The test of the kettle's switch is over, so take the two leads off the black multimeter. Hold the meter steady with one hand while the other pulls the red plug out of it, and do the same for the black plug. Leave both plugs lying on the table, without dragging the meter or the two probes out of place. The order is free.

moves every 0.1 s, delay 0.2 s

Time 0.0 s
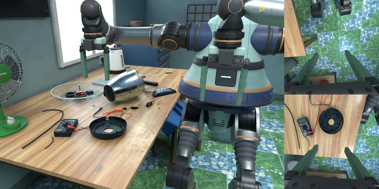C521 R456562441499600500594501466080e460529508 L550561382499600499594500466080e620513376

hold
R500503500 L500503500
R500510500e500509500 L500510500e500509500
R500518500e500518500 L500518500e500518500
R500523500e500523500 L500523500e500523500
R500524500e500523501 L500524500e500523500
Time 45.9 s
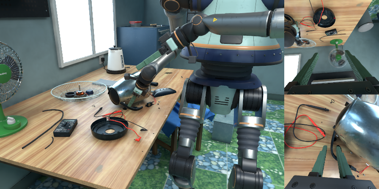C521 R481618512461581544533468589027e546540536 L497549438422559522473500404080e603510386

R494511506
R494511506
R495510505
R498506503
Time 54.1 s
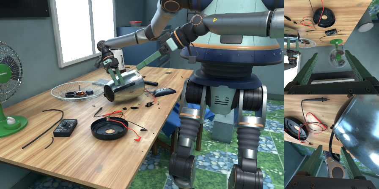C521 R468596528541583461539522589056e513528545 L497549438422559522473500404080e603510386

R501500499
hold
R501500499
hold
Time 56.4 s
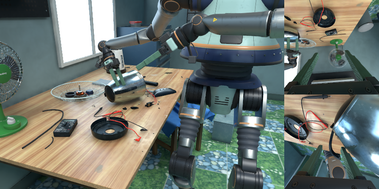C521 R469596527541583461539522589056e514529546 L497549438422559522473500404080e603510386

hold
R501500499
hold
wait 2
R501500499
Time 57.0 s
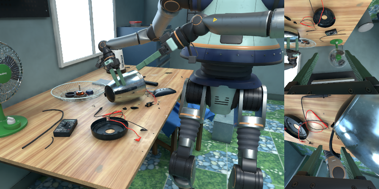C521 R470596526541583461539522589056e515529546 L497549438422559522473500404080e603510386

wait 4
R501500499
hold
hold
R501500499
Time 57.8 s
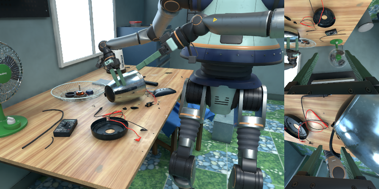C521 R470596526541583461539522589056e515529546 L497549438422559522473500404080e603510386

hold
hold
R501500500
R501500499
R501500499
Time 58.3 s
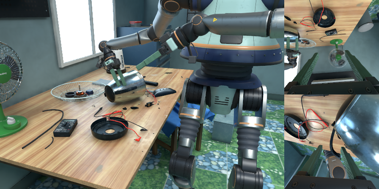C521 R471596526541583461539522589056e516529546 L497549438422559522473500404080e603510386

R501500499
hold
hold
hold
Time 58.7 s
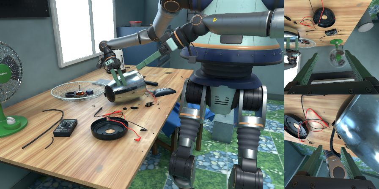C521 R471596525541583461539522589056e516529546 L497549438422559522473500404080e603510386

R505491495
R509483491
R511479489
R511477489500500500524
R509472489
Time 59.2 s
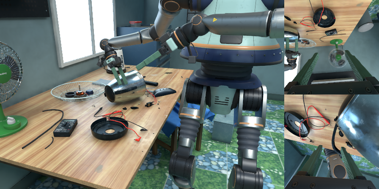C521 R474591523541583461539522589056e521528547 L497549438422558522473500404080e603510386

R508469489
R507464488
R506462489
R505467491
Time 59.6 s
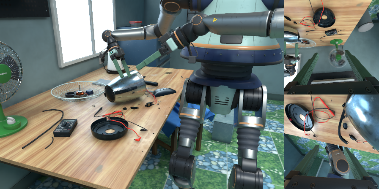C521 R478579518540583462539522589080e525525550 L497549438422559522473500404080e603510386

R504476493
R502487496
hold
hold
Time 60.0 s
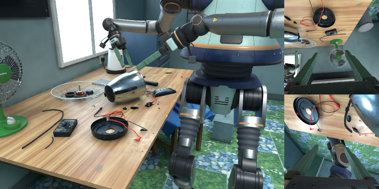C521 R480566514540583462539522589080e526522552 L497549438422558522473500404080e603510386

hold
hold
hold
hold
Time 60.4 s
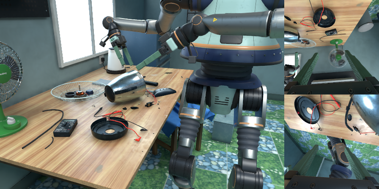C521 R480565514541583461539522589080e526522552 L497549438422559522473500404080e603510386

hold
hold
hold
hold
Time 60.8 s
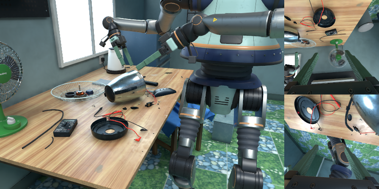C521 R480566514541583461539522589080e526522551 L497549438422559522473500404080e603510386

done
